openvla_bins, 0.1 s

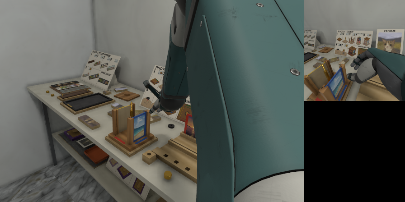R 12 34 768, -54 45 71, 65 -33 69, 23, tips 15 28 124, 21 66 125, 4 66 125. Base. Camera 535, 5 -92 -39

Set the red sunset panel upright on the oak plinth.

128 128 128 128 128 128 61 128 128 128 128 128 128 128 128 128 114 128 117
